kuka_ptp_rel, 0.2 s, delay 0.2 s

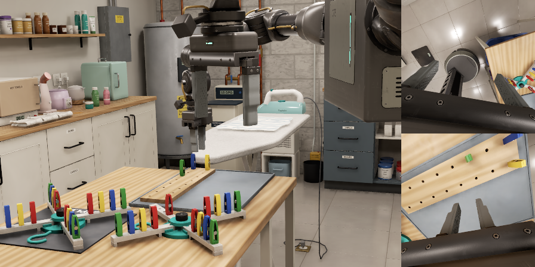R joints 97 68 -119 91 -68 3 -36, 451 -551 128, 0 0 -100, -51 -86 -1, 31. L joints 137 48 -120 136 -73 25 -150, 383 311 355, 0 0 -100, 60 -80 0, 110. Torso joints 838. Base. Camera 400 1124 469, 2 -98 -17, -100 -2 -3

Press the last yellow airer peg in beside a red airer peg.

R: PTP_REL {A1 -1.47, A2 0.80, A3 -1.09, A4 -8.25, A5 1.58, A6 3.39, A7 -11.62}
L: PTP_REL {A1 -0.03, A2 -0.04, A3 -0.01, A4 -0.06, A5 0.01, A6 -0.01, A7 -0.02}
